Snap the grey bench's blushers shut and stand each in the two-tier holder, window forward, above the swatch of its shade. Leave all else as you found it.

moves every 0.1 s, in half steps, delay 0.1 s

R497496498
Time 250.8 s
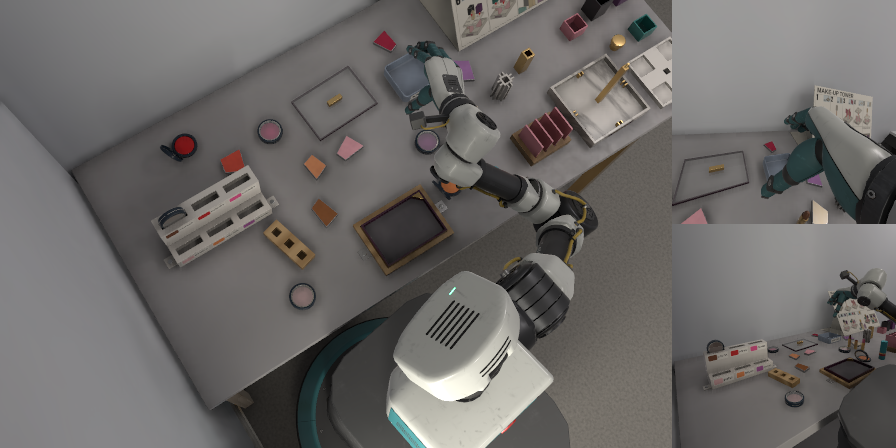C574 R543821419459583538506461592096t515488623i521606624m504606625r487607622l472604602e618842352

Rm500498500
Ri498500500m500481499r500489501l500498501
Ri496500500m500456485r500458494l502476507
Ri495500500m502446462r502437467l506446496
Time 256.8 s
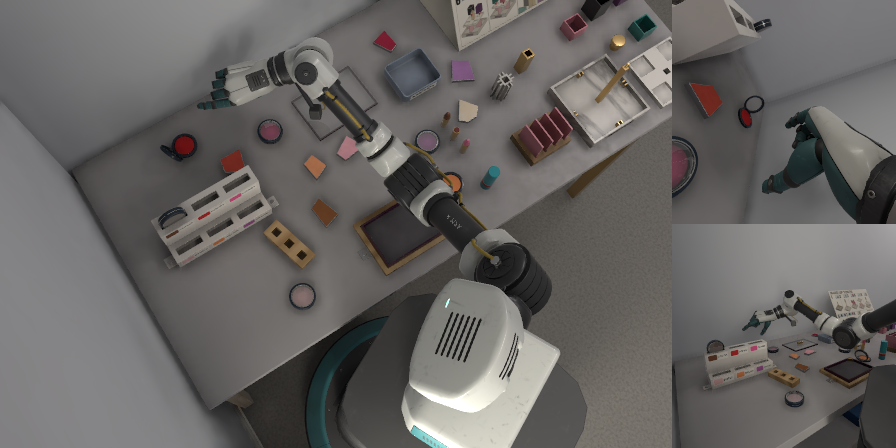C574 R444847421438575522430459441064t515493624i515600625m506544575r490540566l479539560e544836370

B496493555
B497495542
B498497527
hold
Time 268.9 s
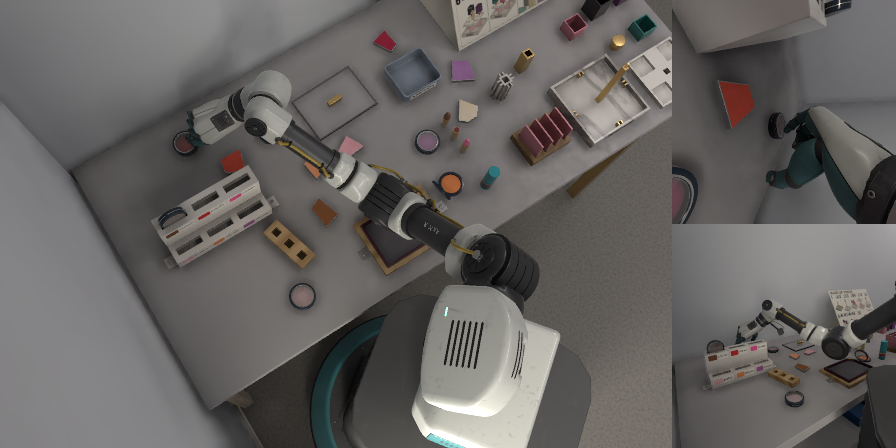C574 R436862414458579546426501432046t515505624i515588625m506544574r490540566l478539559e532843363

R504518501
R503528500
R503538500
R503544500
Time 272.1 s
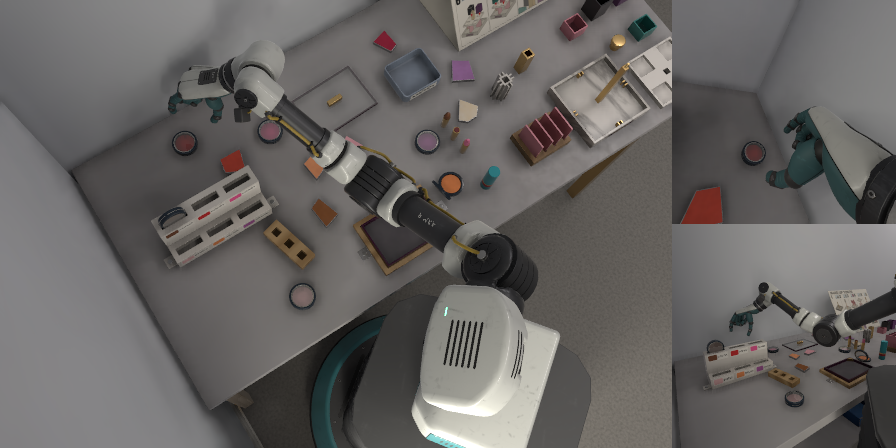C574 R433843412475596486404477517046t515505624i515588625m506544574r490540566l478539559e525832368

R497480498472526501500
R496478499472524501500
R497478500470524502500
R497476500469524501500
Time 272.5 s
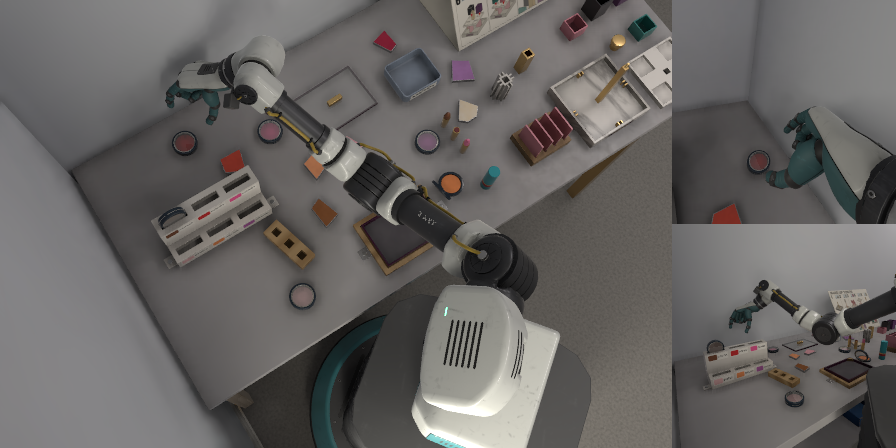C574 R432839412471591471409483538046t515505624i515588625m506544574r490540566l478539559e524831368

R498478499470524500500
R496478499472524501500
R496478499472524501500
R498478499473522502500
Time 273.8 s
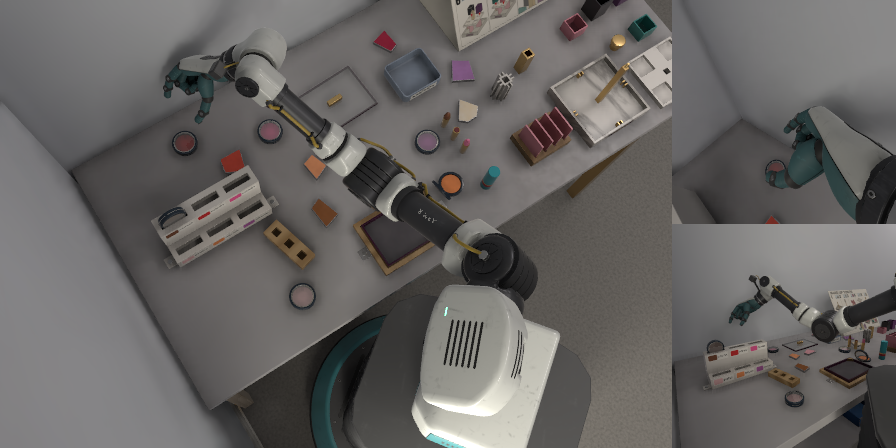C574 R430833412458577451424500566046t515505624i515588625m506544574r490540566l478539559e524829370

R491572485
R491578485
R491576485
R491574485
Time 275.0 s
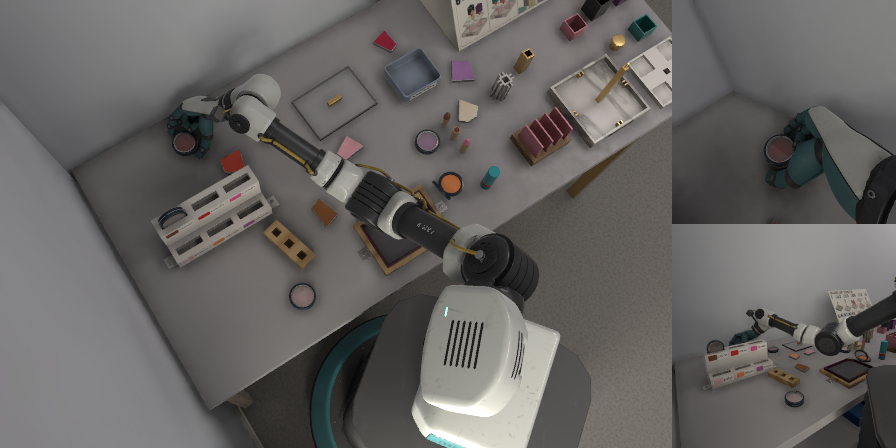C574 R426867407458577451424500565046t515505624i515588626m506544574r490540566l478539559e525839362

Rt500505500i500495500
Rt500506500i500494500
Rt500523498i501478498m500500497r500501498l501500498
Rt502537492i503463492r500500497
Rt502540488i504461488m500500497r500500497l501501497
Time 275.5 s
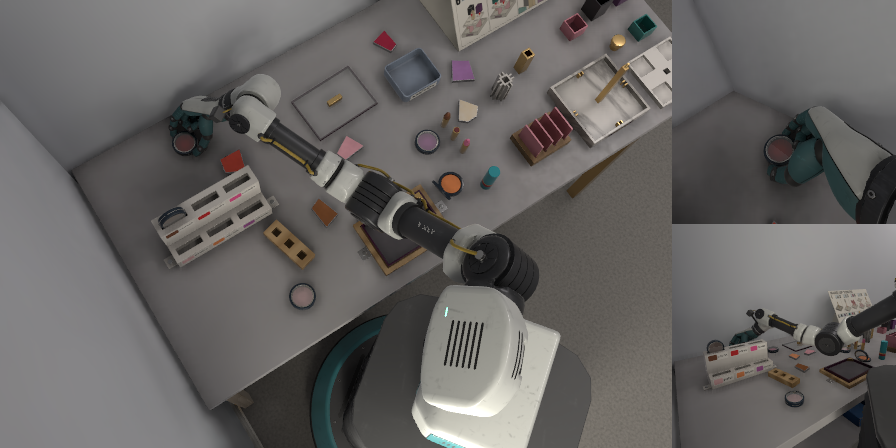C574 R425867407458577451424500565032t516515624i516579625m506544572r490540565l479539558e525839362

Rt503540488i505460487m500500497r500500497
Rt502536489i504463488m500500497r500500497l501500498
Rt502531492i506469492m500500497r500500497l500500498
Rt500523495i504476495m500500497r500500497l500500498
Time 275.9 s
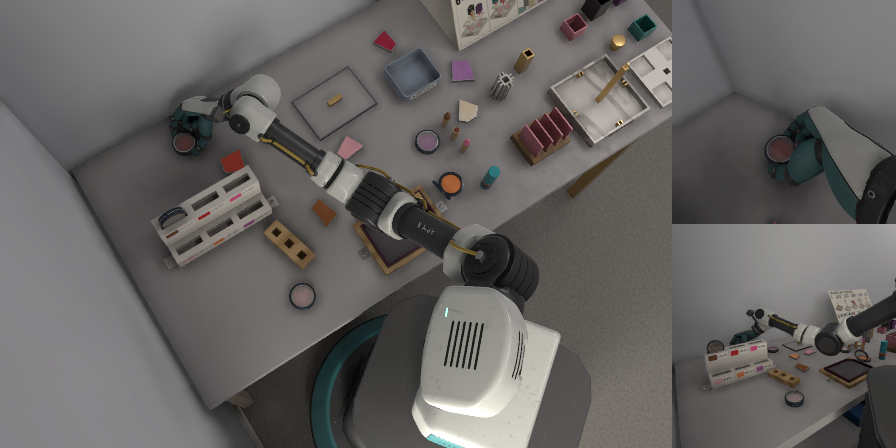C574 R425867407458577452424500565030t516516624i513579625m506544569r490540561l479540555e525839362

Rt499516497i503483498m500500497l500500498
R501490496t499509499i501489499m500500497r500501497l500501498
R501470496503498500500t499507499i501492499m500500497l500501498
R498452496507494501500t499505500i500494500m500501498
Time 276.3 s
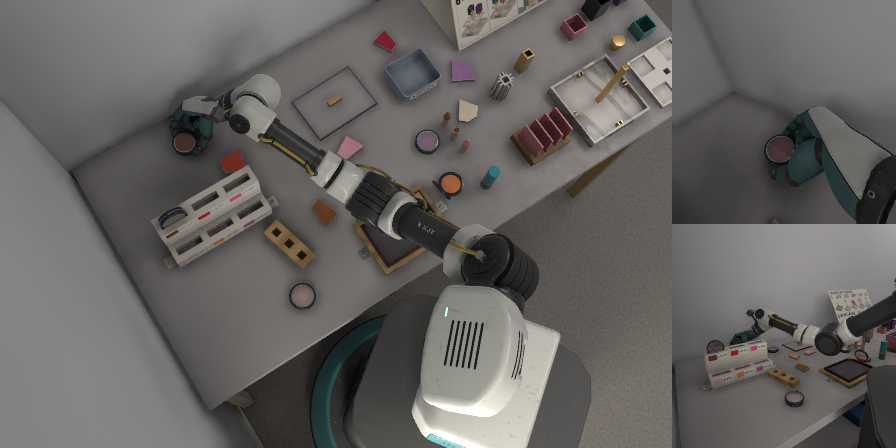C574 R426867407458577451424500565032t515515624i515579625m506544565r490541558l479540553e525839362

R498446496514488501500t500508499i501492499m500501500r499502500l500501500
R495452494521482499500t501514498i501487498
R492460491527478498500t502521496i502480496r500501500
R490464490531476499500t502522496i502479496m500500499r500501499l500500499
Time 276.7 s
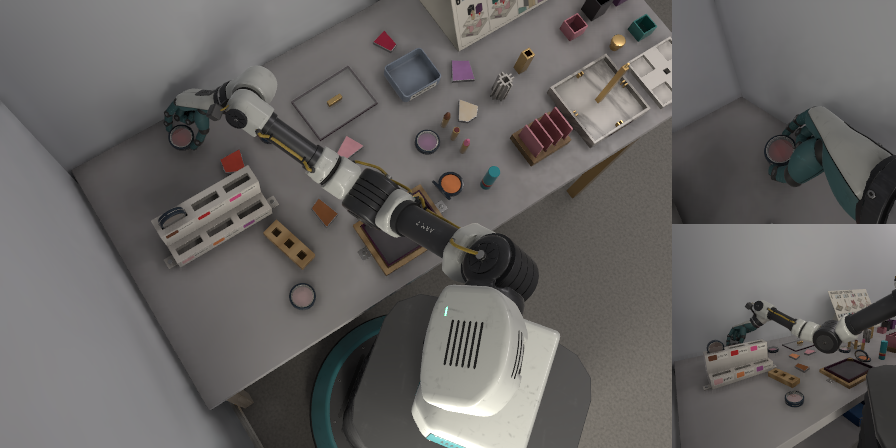C574 R425859407462581455420495559032t515514624i515579625m506545564r490542557l478541552e523837362

R490466490530476500500t502521496
R492466491532474502500t502519497i502481497
R492466491531474499500t502518497i502482497r500500499
R493468489531476499500t501517497i501483497
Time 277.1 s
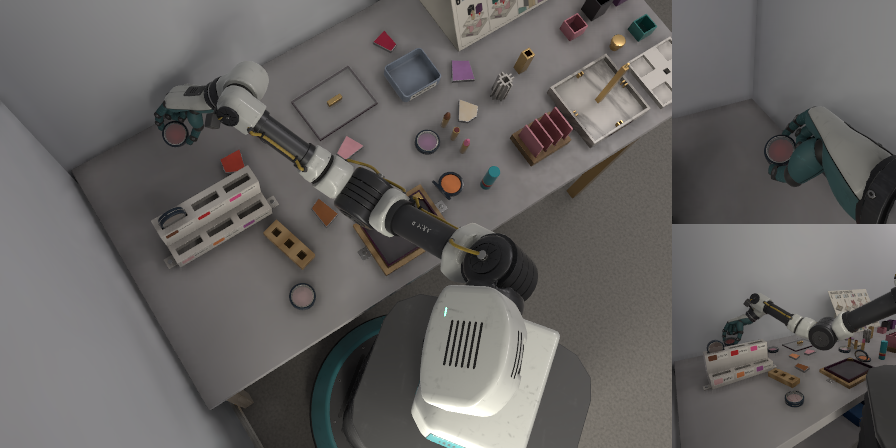C574 R423852406469590470410483540032t515515624i515579625m506545563r490543557l478541551e520834362

R491466488531476499500i501484498
R491466488532476502500
R491466488531476499500t501516498
R493468489531476499500
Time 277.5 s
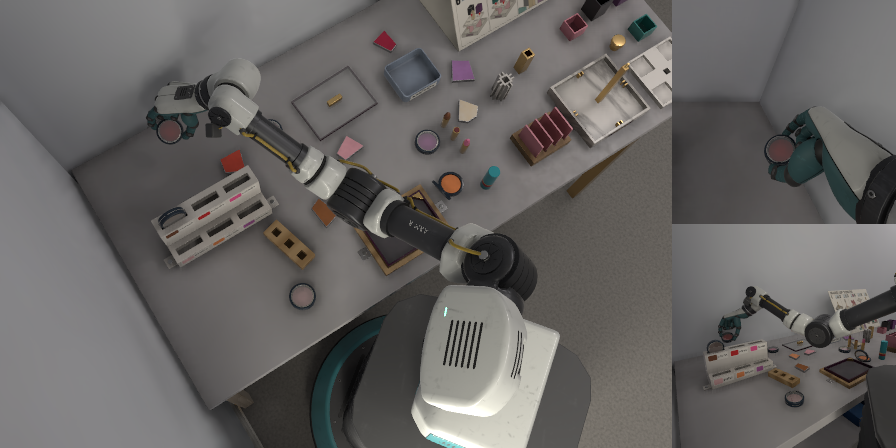C574 R421846405473595485405477520032t515515624i515579625m506545563r490543556l478541551e516831360

R493468489531476499500t501515498i502484498
R493468489530476500500
R493466489530476500500t501515498i501485498
R493468489533474500500
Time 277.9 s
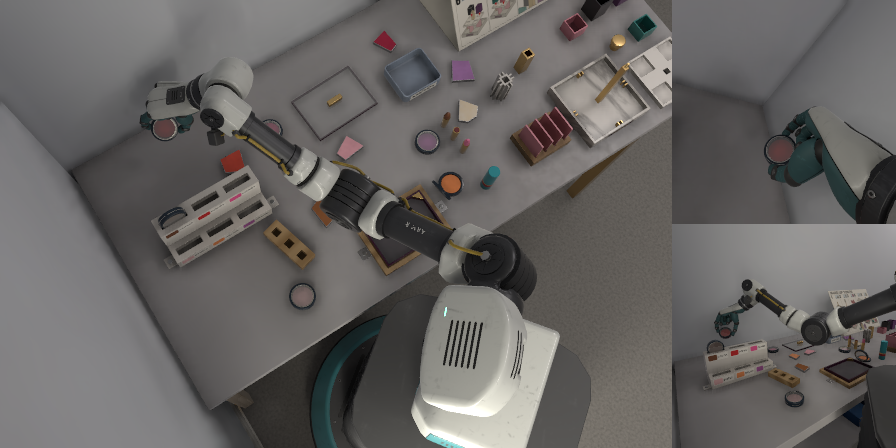C574 R419841404475597502403475498032t515515624i516579625m506545563r490543556l478541551e513828359

R493468489533476500500
R491468488531476499500
R493468489531476499500
R493468489531476499500t501514498i502486498
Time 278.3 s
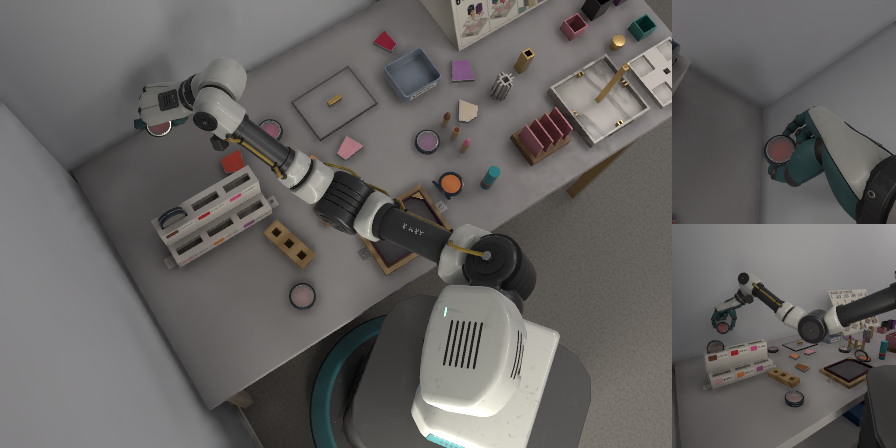C574 R417835403474595519405479476032t516515624i515579625m506545563r490543556l478541551e509826357

R494470488531476499500
R494470488531476499500
R495468491531476499500t501515498
R495468491531476499500t501516498i501485498
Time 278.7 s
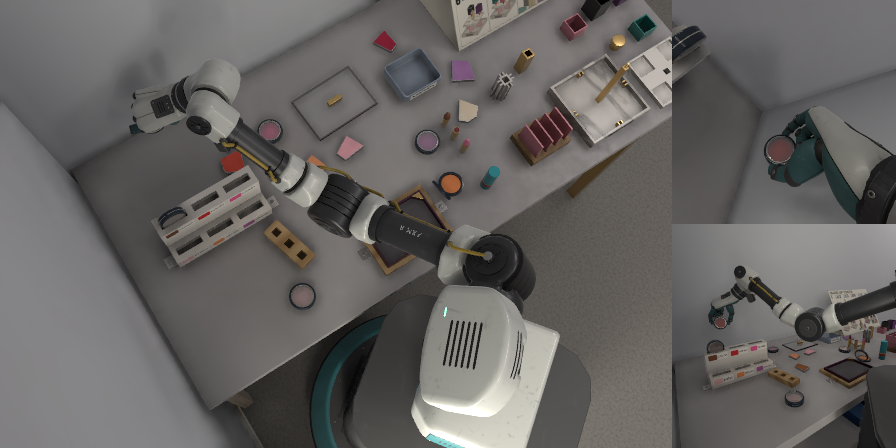C574 R416829402470589535411487457032t516515624i516579625m506545563r490543556l478541551e507823355

R495470491531478499500i501484498
R495476491526482500500
R496480492518486499500
R499488494510492500500t501515498i501485498
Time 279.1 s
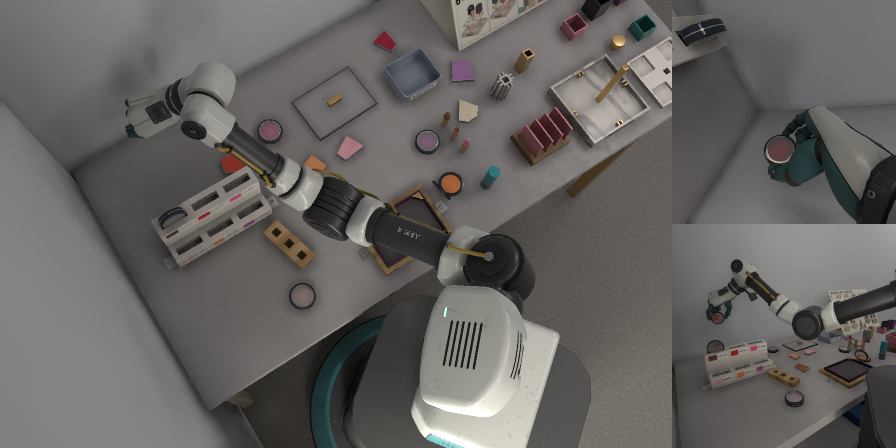C574 R414824401465581547418498443032t516515624i515579626m506545563r490543556l478541551e504821353

hold
R502496497502500501500
Rt501514498i501486498
hold
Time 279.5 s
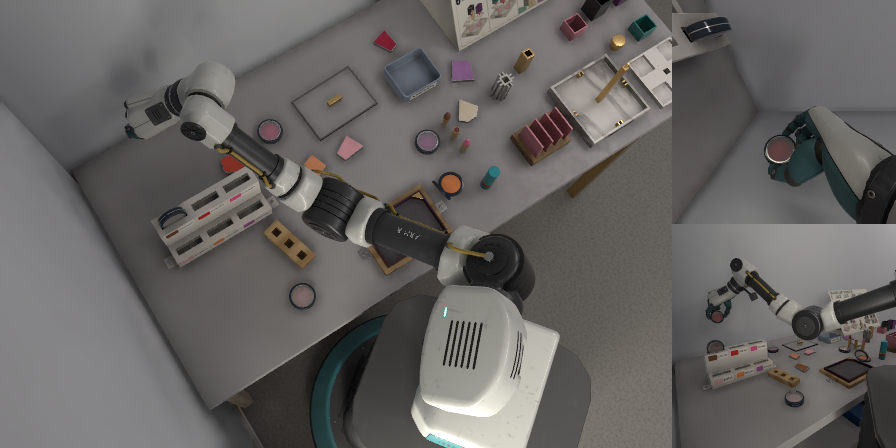C574 R414823401464579549419499441032t516515624i515579625m506545563r490543556l478541551e504821352

Ri501487498 B499500500
Rt501513498 B495505498
B487513496
B477523493
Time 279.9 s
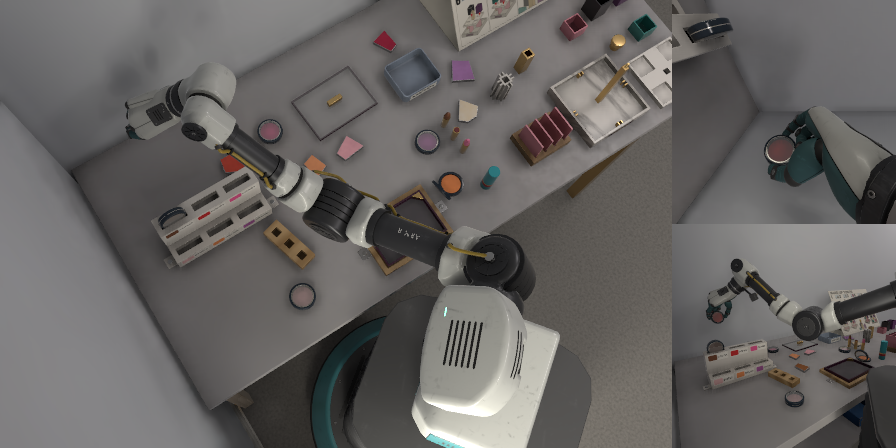C574 R415824401464580548419499441032t516515624i515579625m506545563r490543556l478541551e505821352

Rt501515498i502486498 B469531491
Rt501516498i502485498 B463537489
Rt500516498 B460541488
Ri501484498 B458543487
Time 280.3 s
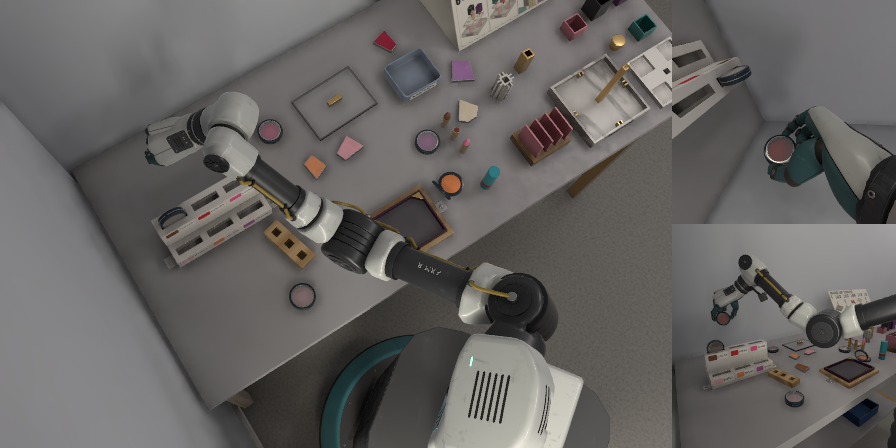C574 R426823386465579550418499443032t516515624i515579625m506545563r490543556l478541551e513822337

B460541487
B464536489
B470530491
Rt501514498i502486498 B477523493
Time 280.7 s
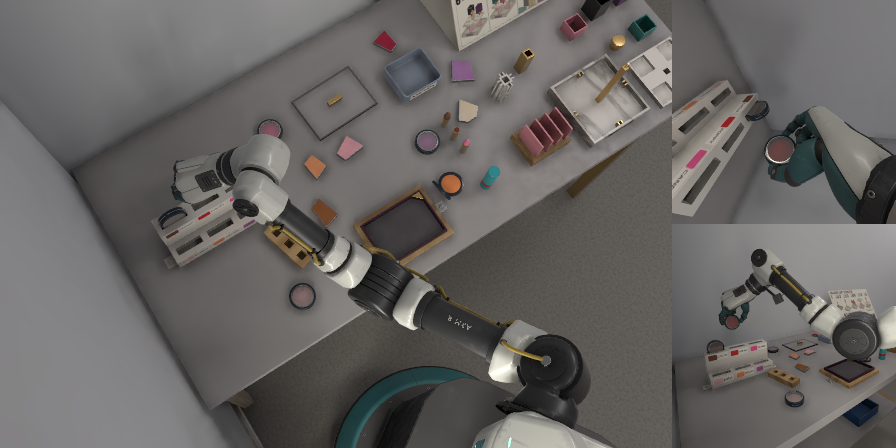C574 R439823369467579551416499446032t516515624i515579625m506545563r490543556l478541551e524821317

Ri501487498 B487513496
Rt500513498
Rt500514498
hold
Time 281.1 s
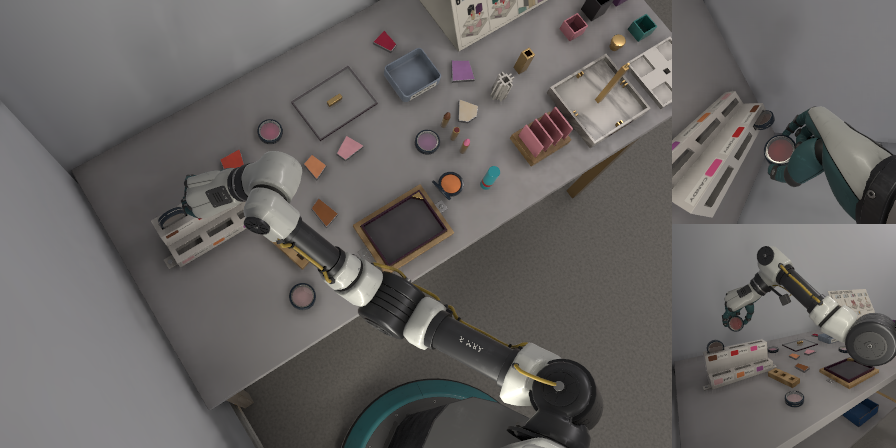C574 R442823364467579551415499447032t516515624i515579625m506545563r490543556l478541551e528821309

hold
hold
hold
hold
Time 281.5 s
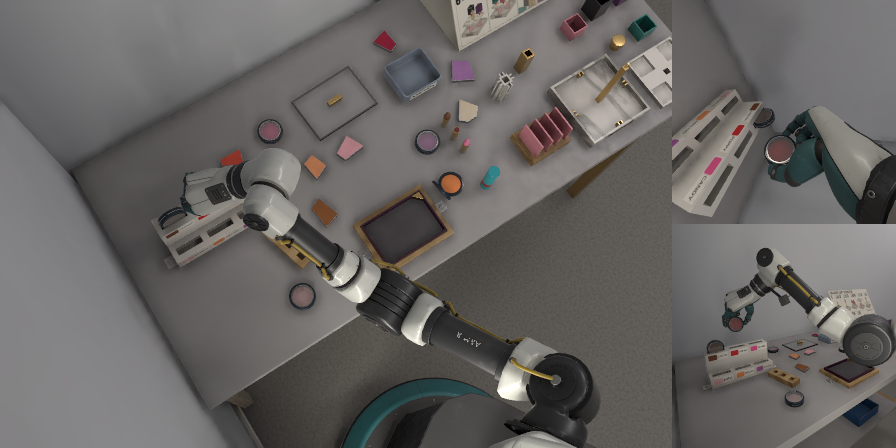C574 R442823364467579551415499447032t516515624i515579625m506545563r490543556l478541551e528821309

hold
hold
R501496498
R501496496
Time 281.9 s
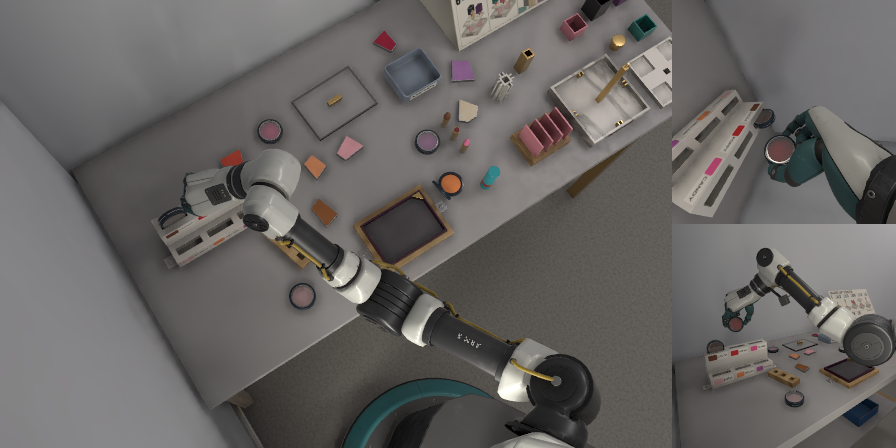C574 R442823364468580551415499447032t516515624i515579625m506545563r490543556l478541551e528821309

R502514494
R501536493
R501552496
R501550496
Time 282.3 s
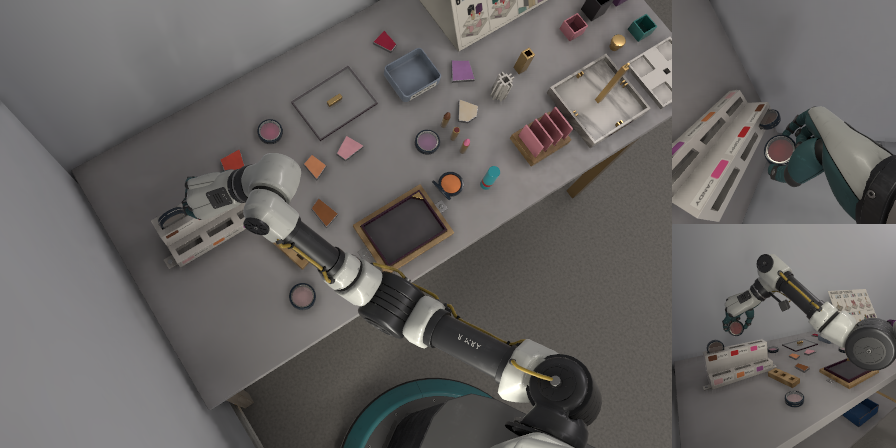C574 R442828364468580551415499447032t516515624i515579625m506545563r490543556l478541551e529823308

R500536497
R500520497
R499508502
R496506505
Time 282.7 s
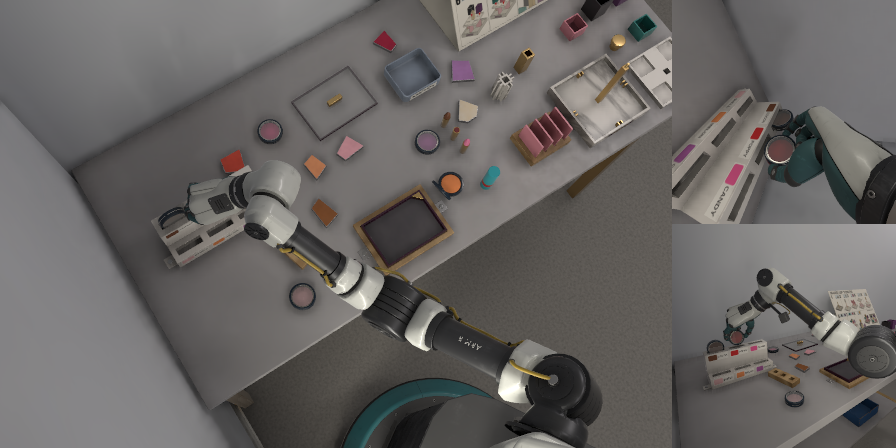C574 R442836364467579551415499447032t516515624i515579625m506545563r490543556l478541551e531827307

R495502506
R496502505
R496502505
R498500503
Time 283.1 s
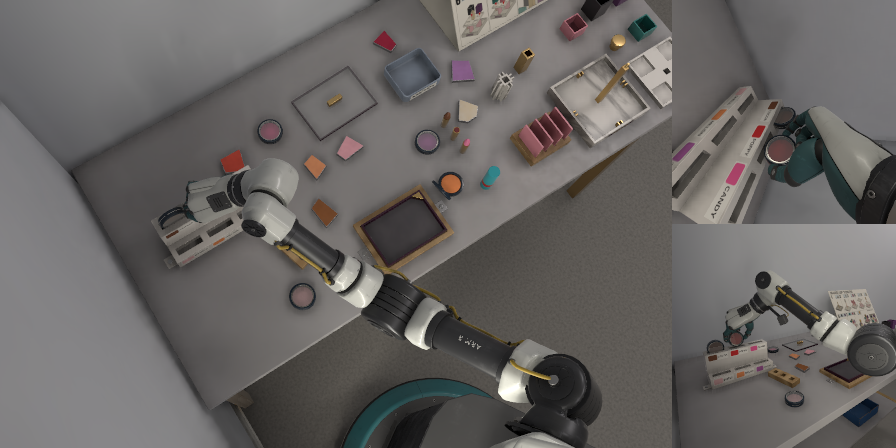C574 R441837366468580551415499447032t516515624i515579625m506545563r490543556l478541551e531827308

R500502500506498502500
R502504494511498506500
R507510488517500511500
R508512486522500514500
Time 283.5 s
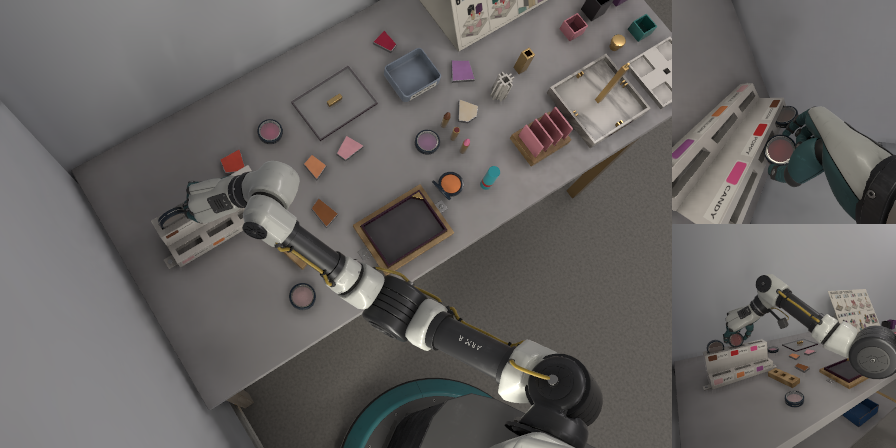C574 R440838366465576555416500446032t516515624i515579625m506545563r490543556l478541551e531828307

R508514486522500514500
R507512488519500512500t499512499i502488499
R505508491512500507500t500505500i501495500
Rt500499500i500501500
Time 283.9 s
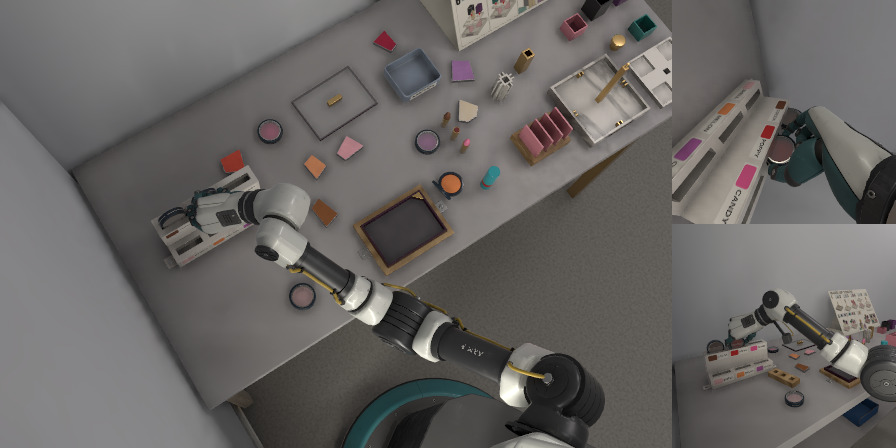C574 R442841364459565564415500447032t515515624i515579625m506545563r490543556l478541551e536838302

Rt501497500i499503500
Rt501496500i500504500
Ri500503500
Rt500498500m500499503r500499502l500499501
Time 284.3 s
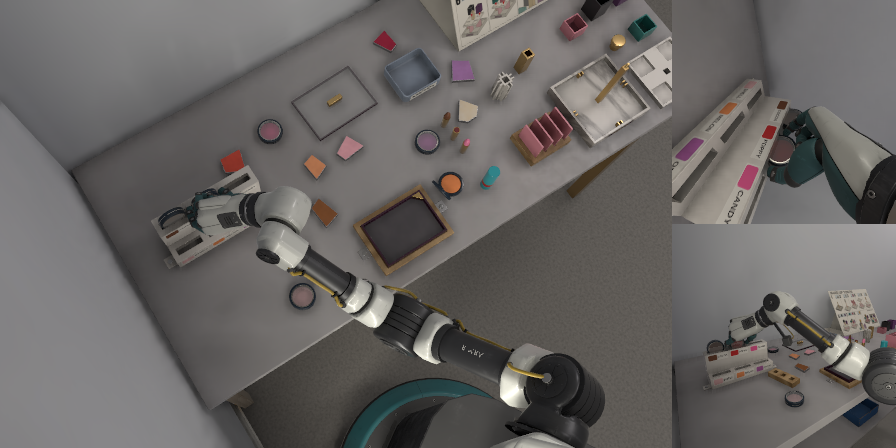C574 R442842364459564565415500447038t516511625i515583626m506545563r490543556l478541551e537839301

Rm500499507r500497504l500499503
Rt499500500m500498507r500498506l501497504
Rm500500506r500499503l501499505
Rm500500504r500500502
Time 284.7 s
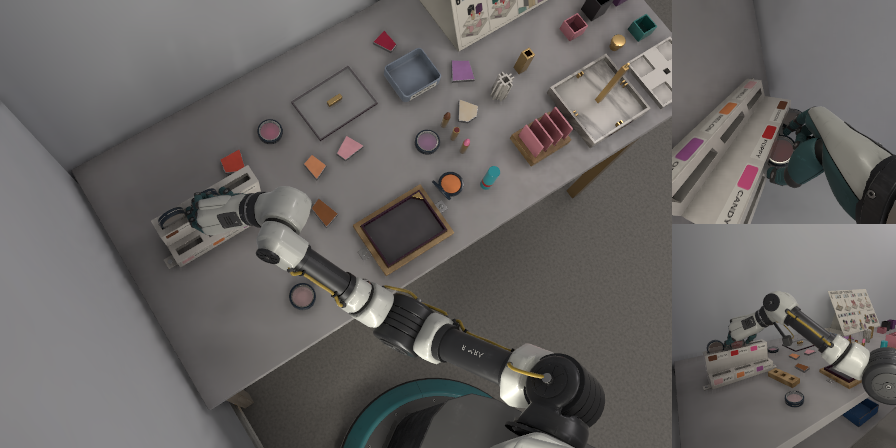C574 R442842364459564565415500447038t515510625i515584626m506543570r490540561l478539555e537839301

Rm500501503r500500502l500500502
Rl500500502
Rr500500502
R503488492r500500502l501500502
R511470483r500500502
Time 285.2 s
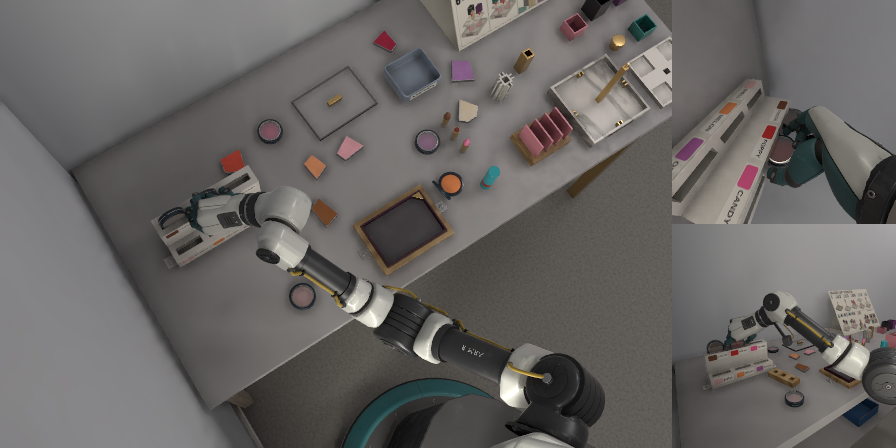C574 R442842364459564565415500447039t515510625i515584626m506544574r490540564l478539558e537839301

R522458479498504499500t500495500i500505500r500500502
R535456487495510496500
R548468500491518493500
R562482515487526487500
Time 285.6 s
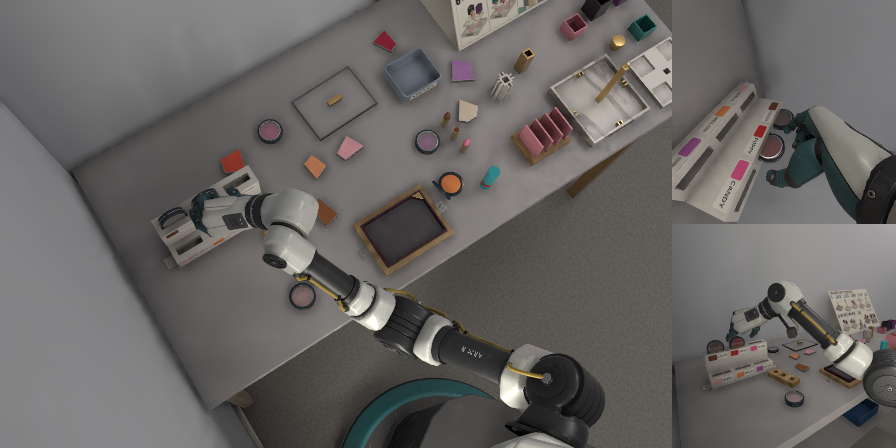C574 R447834362463566565413500450045t515506625i515588626m506544574r490540566l479539560e537840300

R569494525485530486500
R572498531485534486500
R575502530484536488500
R575502530486538489500
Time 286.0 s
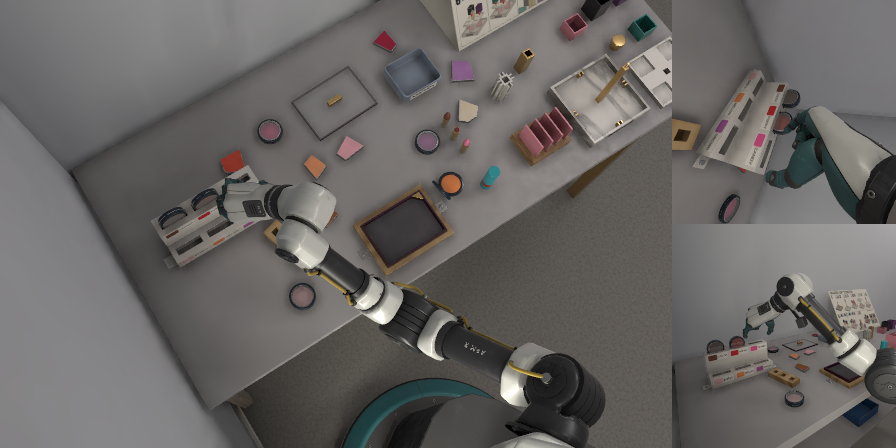C574 R462834367483575564405504470046t515505625i515588626m506544574r490540566l479539560e539841303

R575504530489538489500
R575506530490538490500
R577508532490538490500
R576510533492538491500
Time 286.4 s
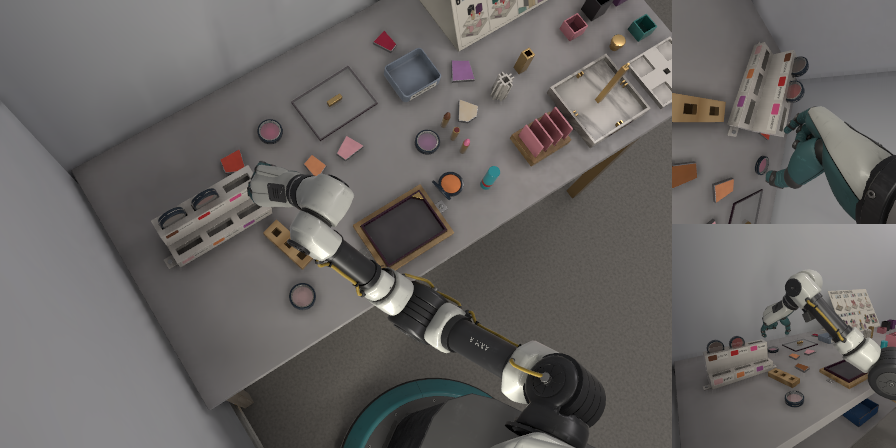C574 R478836373505581559401509495046t515505625i515588626m506544574r490540566l479539560e544842308

R574510532493538492500
R575512530495538494500
R577512532496540495500
R578514533499540494500
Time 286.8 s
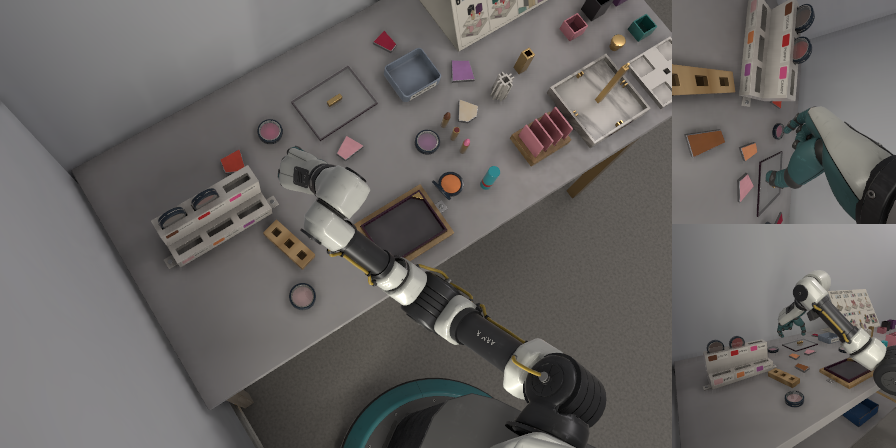C574 R492839379521583552403514518046t515505625i515588626m506544574r490540566l479539560e551843312

R578514533501540496500
R578516533502540497500
R580516534504540498500
R578518533507540498500
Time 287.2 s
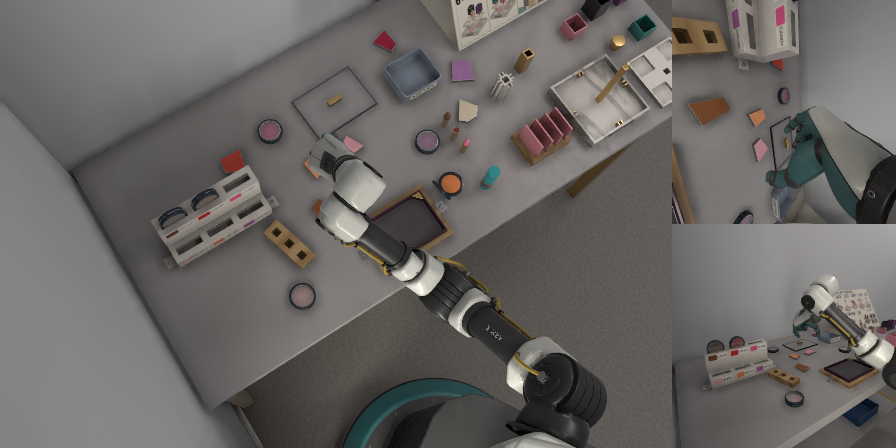C574 R508843386537582543412516544046t515505625i515588626m506544574r490540566l479539560e560845317

R580520531507540498500
R581522532508540499500
R583522534510538500500
R581524532514538501500
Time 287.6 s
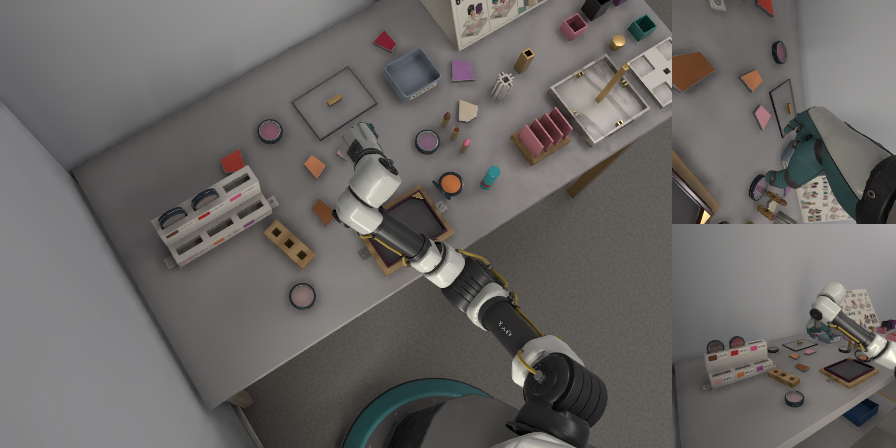C574 R525847393549580535428514567046t515505625i515588626m506544574r490540566l479539560e571847320

R580526531516536502500
R577528532516534502500
R569524528516530502500
R551518519512522501500
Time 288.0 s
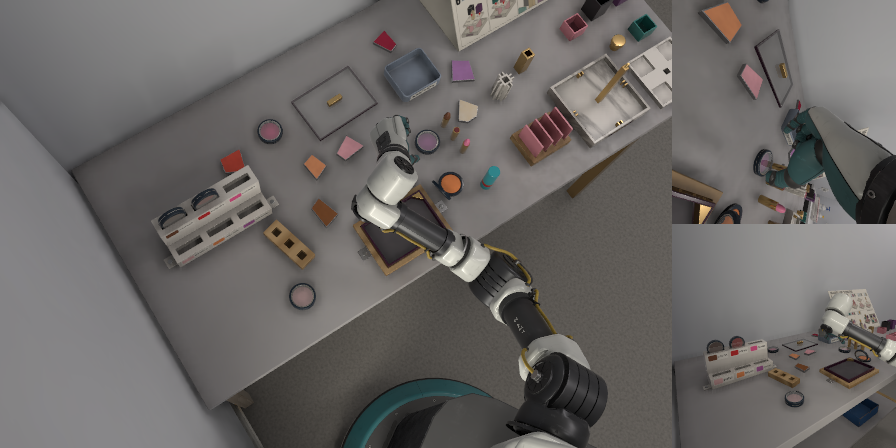C574 R543854400556577529449505586046t515505625i515588626m506544574r490540566l479539560e585847323

R533510510509514502500
R515502504504508501500
hold
R500496497
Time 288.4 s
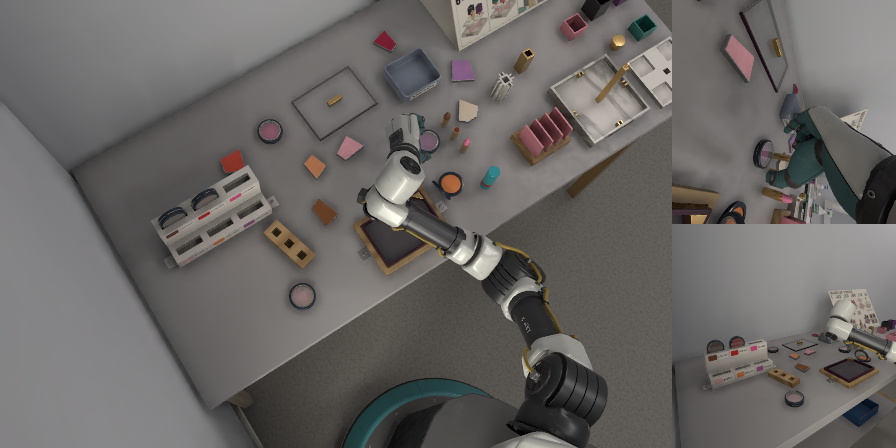C574 R549857403558577528457500590046t515505625i515588626m506544574r490540566l479539560e591847324

hold
R502498497
R512510501
R524524508
R530534513
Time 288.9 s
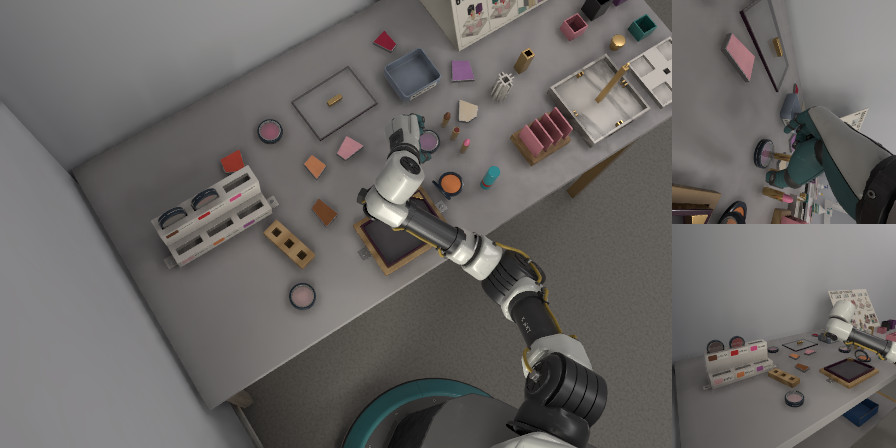C574 R549857403558577527458500591046t515505625i515588626m506544574r490540566l479539560e592847324

R529534512
R519530507
R512524501
R506516499
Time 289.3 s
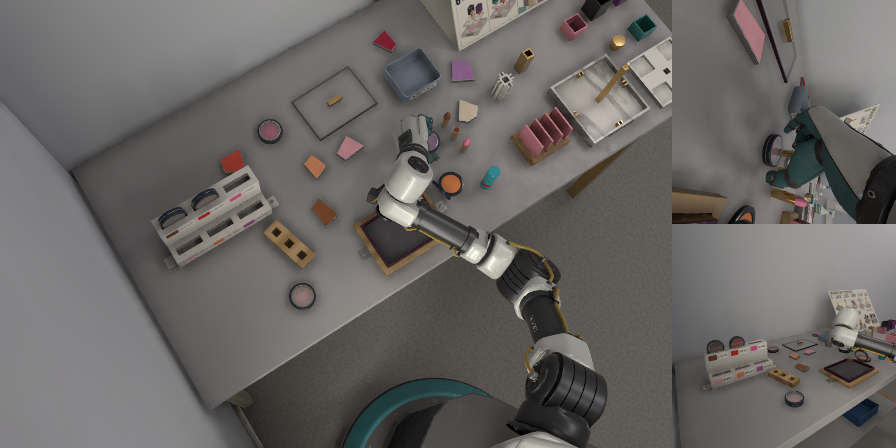C574 R554864405558576527458500591046t515505625i515588626m506544574r490540566l479539560e599846324

R502508497
R501502498
hold
Rt501502500i500498500
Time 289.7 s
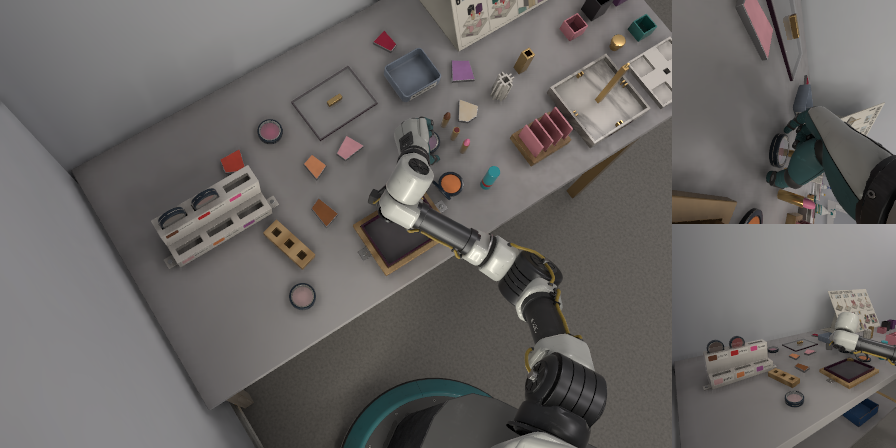C574 R555867406558576527458500591046t514505625i515588626m506544574r490540566l479539560e599847323

Rt501509500i501491500m500500499r500500498l500500499
Rt502522499i502478499m500500497r500500497l500500497
Rt504537493i504464493r500500497
Rt505540488i505461488m500500497r500500497l501501497
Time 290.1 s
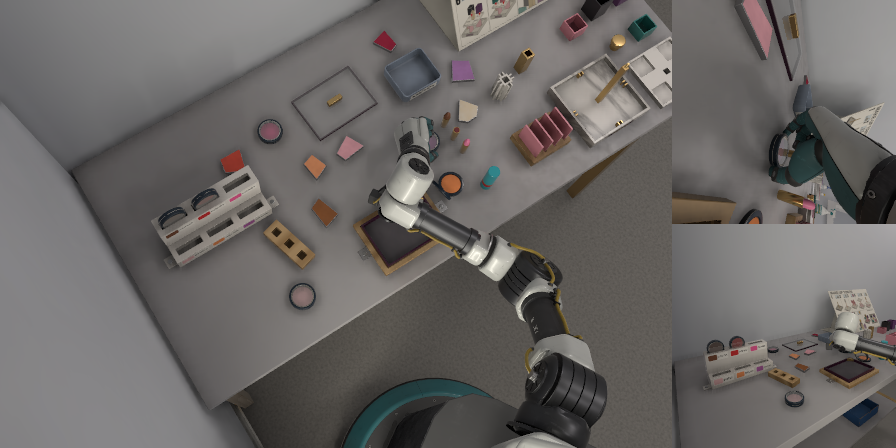C574 R555867406558576528458500591032t514515625i515579626m506544572r490540564l479539558e599847323

Rt505540487i505460486m500500497r500500497
Rt504536489i505463488m500500497r500500497l501501498
Rt503531492i500468491m500500497r500500497l500500498
Rt507524495i494474494m500500497l500500498
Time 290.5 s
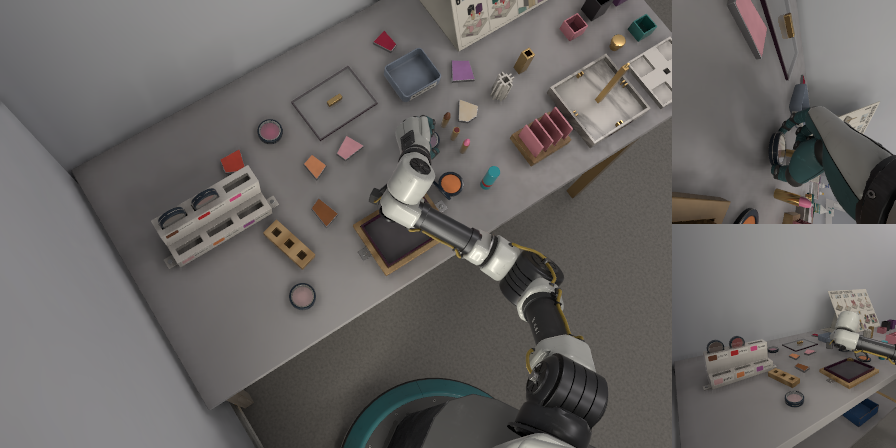C574 R555866406558576529458498591029t511517624i521578626m506544568r490540560l479540555e600847323

Rt508519497i499481496m500500497r500501497l500500498
Rt505514498i501487498m500500497l500501498
R501492496t504509499i500492499m500500497l500501498
R499474494499502502500t503506500i500494500m500501498r499501499
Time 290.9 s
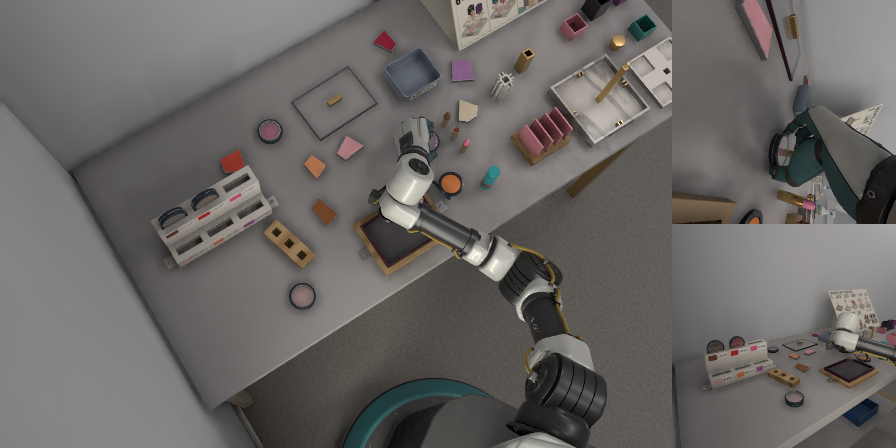C574 R555867406558576528458500591031t514515624i515579625m506544564r490541557l479541552e599847323

R492458491501504506500m500501501r499502500
R478454486501512511500t500512499i501488499l500500501
R467464477504520518500t500518497i502482497m500500501
R456474471504526524500t500520496i502480496m500500499r500500499l500501500
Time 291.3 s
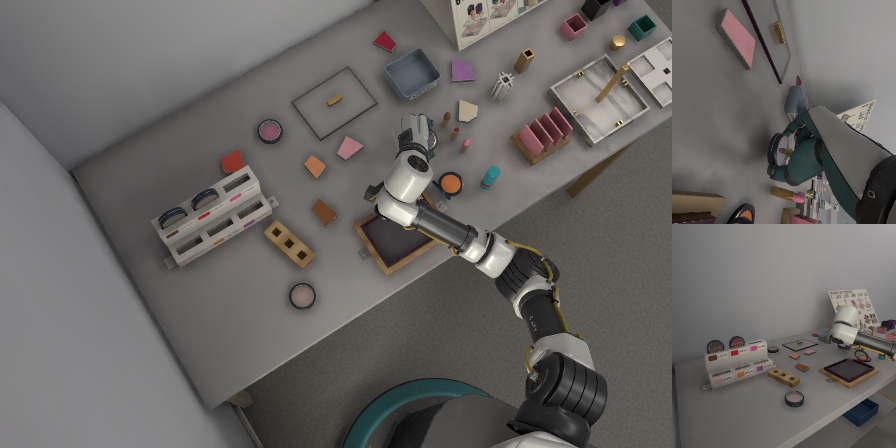C574 R554862405556579526461498592033t517514625i514579626m506545564r490543557l478541551e598846324

R452480468506528525500t500519497i502482497
R450484466506528525500t500516498i502485498
R449484465506528528500t500514498i502487498r500501499
R447484464506530528500t499513498i501488498
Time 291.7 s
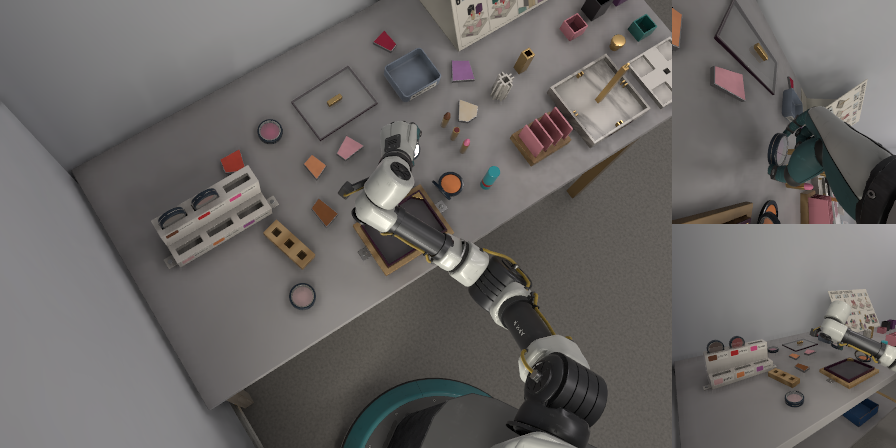C574 R542858398545587519482488598032t516515625i515578625m506545563r490543556l478542551e585849321

R447482464506530528500
R445484463508530526500
R445482463508528526500t501515498i502486499m500500499
R445484460508528526500t501516498l500500499
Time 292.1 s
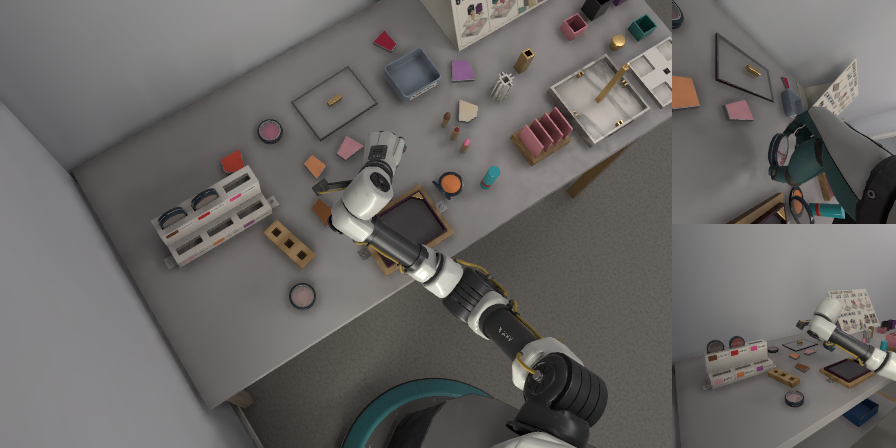C574 R531856391531594515506482598032t514514624i514579625m506545563r490543556l478542551e572851316

R445484460508528526500i502485498
R443484459508530526500
R441482459508530526500t500515498i501486498
R439484458509528527500
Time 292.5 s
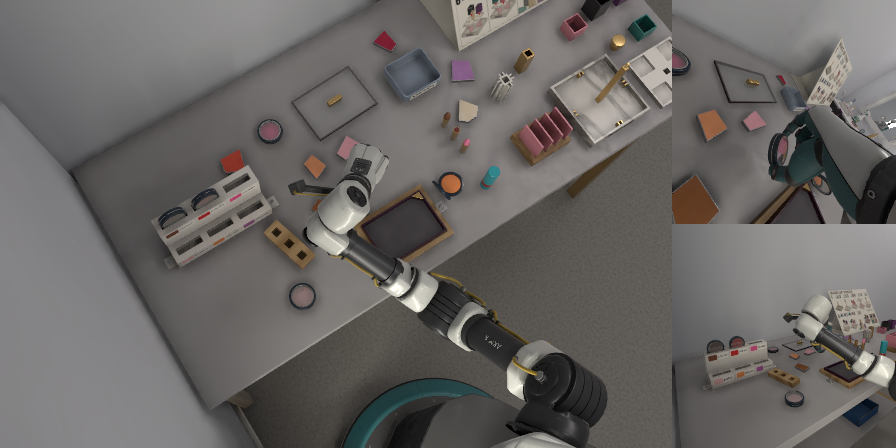C574 R518853383516597516529480594032t514515625i515579626m506545562r490543556l478542550e559851309

R440484456509528527500
R440484456509528527500t501514498i501487498
R439482455510528526500t501513498
R437484454512526527500
